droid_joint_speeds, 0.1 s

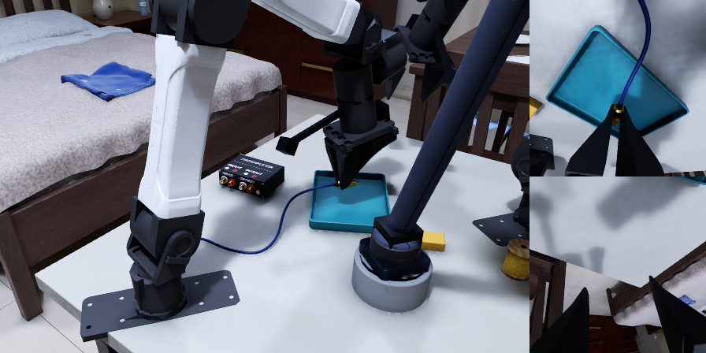R joints 16 -13 114 52 89 19, 328 -205 137, 43 14 -89, 1 99 16, 75. L joints 67 15 102 51 86 -18, 197 -16 51, 1 -22 -98, 100 9 -1, 10. Camera -409 287 442, 84 -23 -50, -28 -96 -1

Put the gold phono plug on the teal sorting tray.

[0.00, 0.00, 0.00, 0.00, 0.00, 0.00, 0.00, 0.00, 0.02, 0.00, -0.01, 0.00, 0.00, 0.99]
